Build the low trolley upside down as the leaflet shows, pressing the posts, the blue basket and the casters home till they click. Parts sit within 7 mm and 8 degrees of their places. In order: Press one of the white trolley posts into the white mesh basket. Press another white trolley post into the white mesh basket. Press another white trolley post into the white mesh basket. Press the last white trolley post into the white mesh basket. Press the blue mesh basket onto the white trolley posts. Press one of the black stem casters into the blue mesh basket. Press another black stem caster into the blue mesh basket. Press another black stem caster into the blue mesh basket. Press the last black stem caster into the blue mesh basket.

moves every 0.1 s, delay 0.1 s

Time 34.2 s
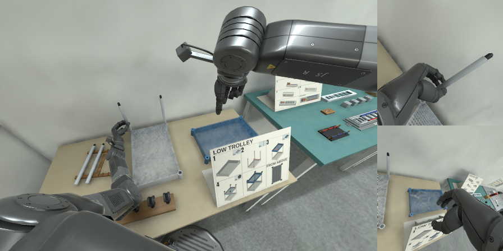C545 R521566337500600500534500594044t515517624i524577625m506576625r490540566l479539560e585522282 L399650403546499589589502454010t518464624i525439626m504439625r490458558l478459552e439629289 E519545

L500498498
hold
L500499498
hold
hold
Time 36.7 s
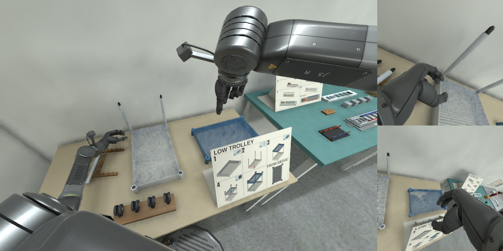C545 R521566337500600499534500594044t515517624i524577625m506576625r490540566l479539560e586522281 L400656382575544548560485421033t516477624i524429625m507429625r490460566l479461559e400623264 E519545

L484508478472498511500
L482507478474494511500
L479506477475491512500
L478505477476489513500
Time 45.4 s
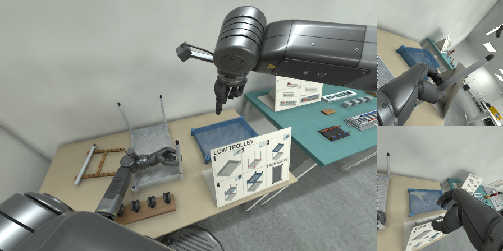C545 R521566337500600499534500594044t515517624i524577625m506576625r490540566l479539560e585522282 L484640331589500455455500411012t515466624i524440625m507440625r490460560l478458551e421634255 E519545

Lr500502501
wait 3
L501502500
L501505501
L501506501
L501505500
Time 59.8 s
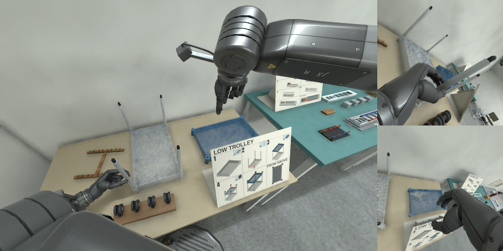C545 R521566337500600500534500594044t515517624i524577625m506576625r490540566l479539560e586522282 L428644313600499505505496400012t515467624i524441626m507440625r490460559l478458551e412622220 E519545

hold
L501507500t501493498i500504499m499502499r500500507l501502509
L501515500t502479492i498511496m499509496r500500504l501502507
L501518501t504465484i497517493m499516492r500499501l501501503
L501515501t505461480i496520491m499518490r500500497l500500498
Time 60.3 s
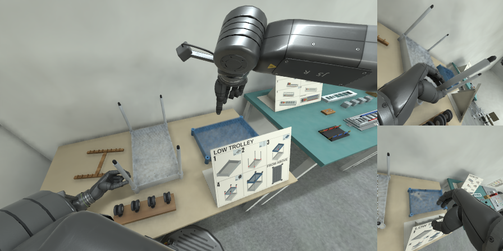C545 R521566337500600500534500594044t515517624i524577625m506576625r490540566l479539560e586522282 L428648313600499505505496400012t515466624i524440626m506439625r490460564l479461557e412623222 E519545

L501513500r500500497
L501514499m498518491r500500497l500499498
Ll501499498
Lr500499497l501499498
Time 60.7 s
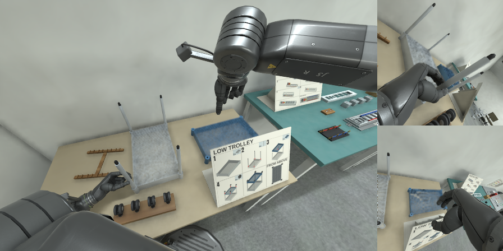C545 R521566338500600500534500594044t515517624i524577625m506576625r490540566l479539560e585522283 L428651314600498505505498400010t520465624i524440626m511440625r490460560l479460554e413625224 E519545

L500503500
L500498500t500463480m494517491r500499498l500499498
L500497500
hold
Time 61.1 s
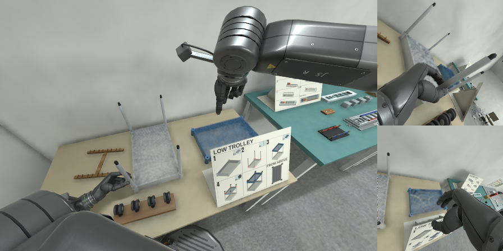C545 R521566338500600500534500594044t515517624i524577625m506576625r490540566l479539560e585522282 L428650314600499505505497400011t519465624i523440626m510440625r490459558l479459552e413624223 E519545

Lt504463481m499518491r500499499l500500499
hold
hold
Lt501480493i499511497m499510496
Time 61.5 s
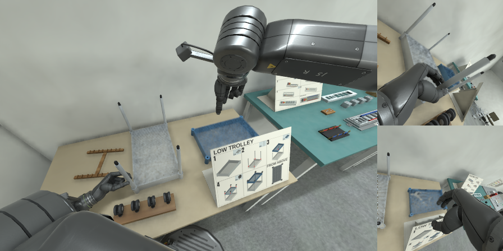C545 R521566337500600500534500594044t515517624i524577625m506576625r490540566l479539560e585522282 L428650313600499505505497400011t517465624i523440626m507440625r490458557l478459551e413624222 E519545

Lt499500500i499500500m499500500r500501500
Lt499501500i500499500m499499500
L501500501t500501500i500498500m499498500
Lt500501499i500498499m499498499
Lt500501500i500497500m499497500l500500501
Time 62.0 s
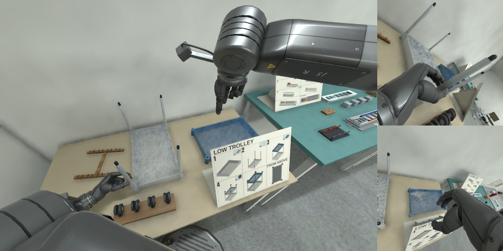C545 R521566337500600500534500594044t515517624i524577625m506576625r490540566l479539560e585522282 L428650313600499505505496400016t517468625i523438626m505438625r490459557l478459551e413624222 E519545

Lt499508499i500492500m500492500r500501502l500501503
L499499500t498515499i501488500m501487500r500501506
L485499500499500500500t498515499i501489500m501488500l501502505
L471497502498501501500t499508500m501494500l500501503
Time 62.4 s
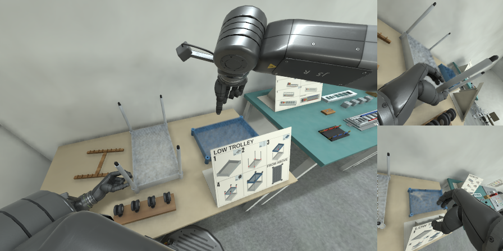C545 R521566337500600500534500594044t515517624i524577625m506576625r490540566l479539560e586522282 L428650313600499505505496400036t516478624i523429626m506428625r490460560l478460554e412624223 E519545

L465486518493504505500r500500502
L471473536489507509500r500500502l500500502
L487461550485509513500e445474534
L504457553484509514500t500499500r500500502e446469538
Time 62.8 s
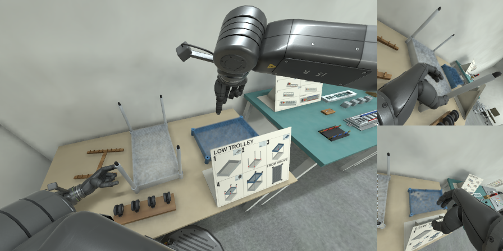C545 R521566337500600500534500594044t515517624i524577625m506576625r490540566l479539560e586522282 L416644322600507499500486401045t515483624i524424626m506424625r490460564l478461557e396618233 E519545

L524455550485509514500r500500502l500500502
L537455545487508513500
L547456540488508512500
L552458536489507512500l501500501
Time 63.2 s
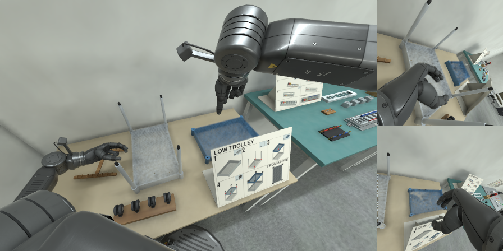C545 R521566337500600500534500594044t515517624i524577625m506576625r490540566l479539560e586522281 L425628340596523484492467406044t515483624i524424626m506424625r490460566l478461559e380605249 E519545

L555461532491506511500
L555463530492506511500
L548469525493505509500
L539474520494504507500
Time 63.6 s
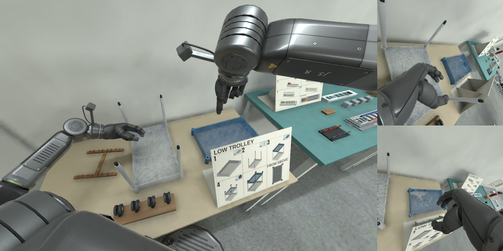C545 R521566337500600500534500594044t515517624i524577625m506576625r490540566l479539560e586522281 L446614351589534471489454412044t515483624i524424626m506424625r490460566l479461560e373589272 E519545

L534478517495503506500
L529480514496502505500
L524482512497502504500
L517488508498501503500
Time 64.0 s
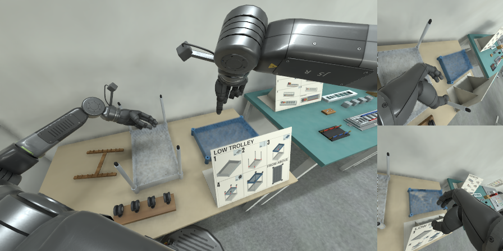C545 R521566337500600499534500594044t515517624i524577625m506576625r490540566l479539560e586522281 L457607357585539465489448415044t515483624i524424626m506424625r490460566l479461560e374582284 E519545

L511492504499501502500
hold
L502498500
L501499499500500500500
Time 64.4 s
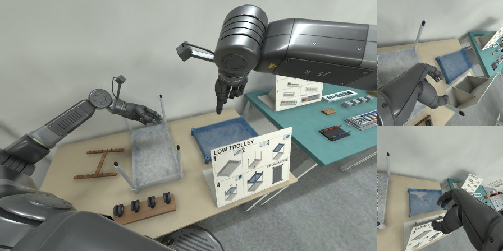C545 R521566337500600499534500594044t515517624i524577625m506576625r490540566l479539560e586522281 L461603359583541463490446417044t515483624i524424626m506424625r490460566l479461560e377583290 E519545

hold
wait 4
L500498498
hold
L501499498
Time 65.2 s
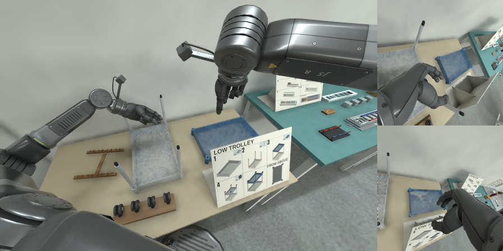C545 R521566337500600499534500594044t515517624i524577625m506576625r490540566l479539560e586522281 L461603359583541463490446417044t515483624i524424626m506424625r490460566l479461560e377583290 E519545

hold
L501499499
B501499501
B505493508
B513482520
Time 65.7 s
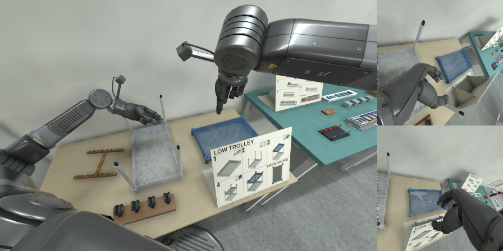C545 R521566337500600499534500594044t515517624i524577625m506576625r490540566l479539560e586522281 L461604359583541463490446417044t515483624i524424626m506424625r490460566l479461560e377583290 E519545

B521471533
B528462543
B534455551
B538451556
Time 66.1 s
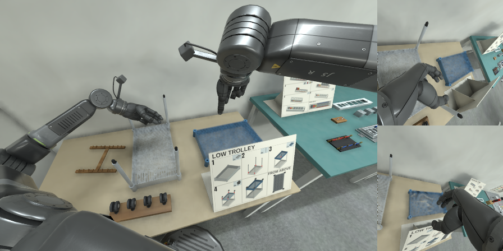C545 R523566337500600500534500594044t515517624i524577625m506576625r490540566l479539560e590522284 L463603359583541463490446417044t515483624i524424626m506424625r490460566l479461560e380583289 E519545

B539450558
B538451557
B534455553
B530461546
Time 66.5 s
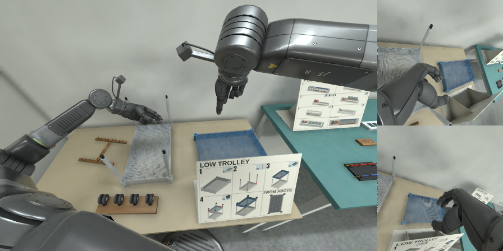C545 R521566337500600499534501594044t515517624i524577625m506576625r490540566l479539560e585522281 L461603359583541463490446417044t515483624i524424626m506424625r490460566l479461560e376583290 E519545

B523470535
B515480523
B506491511
hold
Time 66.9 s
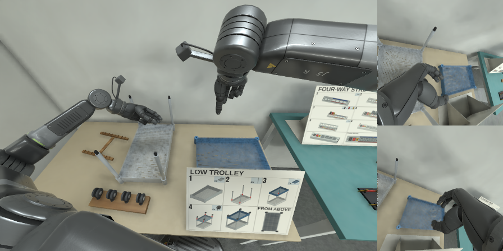C545 R520566337500600499534501594044t515517624i524577625m506576625r490540566l479539560e584522281 L460603359583541463490445417044t515483624i524424626m506424625r490460566l479461560e374582289 E519545

hold
hold
hold
hold
